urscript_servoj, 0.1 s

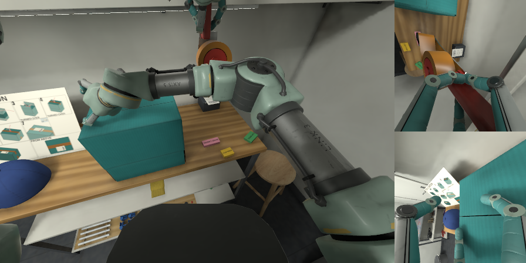R joints 101 -10 -91 87 -143 54 47, 495 332 1106, 46 74 -49, -26 -42 -87, 88, tips 0 -50 147, 47 25 146, -47 24 147. L joints 140 0 -116 62 -89 89 81, 605 -19 1298, 58 -2 -82, 51 79 34, 14, tips 0 14 143, 7 7 137, -17 -13 146. Torso joints 337. Base. Head 0 45. Camera 107 -1 1374, 71 0 -71, 0 -100 0
servoj([1.7697, -0.1819, -1.5880, 1.5182, -2.4909, 0.9361, 0.8179]) # right
rq_move(98) # right
set_thumb([0.000, -0.050, 0.147]) # right
set_index([0.047, 0.025, 0.146]) # right
set_middle([-0.047, 0.024, 0.147]) # right
servoj([2.4486, 0.0081, -2.0215, 1.0746, -1.5607, 1.5506, 1.4059]) # left
rq_move(230) # left
set_thumb([0.000, 0.014, 0.143]) # left
set_index([0.007, 0.007, 0.137]) # left
set_middle([-0.017, -0.013, 0.146]) # left
set_torso([0.337])
set_base([0.000, 0.000, 0.0000])
set_head([0.0006, 0.7816])

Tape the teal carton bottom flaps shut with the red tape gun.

servoj([1.7636, -0.1881, -1.5966, 1.5111, -2.4929, 0.9385, 0.8184]) # right
rq_move(99) # right
set_index([0.040, 0.033, 0.146]) # right
set_middle([-0.041, 0.033, 0.147]) # right
servoj([2.4781, 0.0884, -2.0410, 1.3124, -1.6435, 1.4450, 1.6767]) # left
rq_move(222) # left
set_thumb([0.001, -0.003, 0.134]) # left
set_index([-0.020, 0.004, 0.116]) # left
set_middle([0.014, 0.023, 0.108]) # left
set_base([0.000, 0.000, 0.0001])
set_head([0.0021, 0.7812])
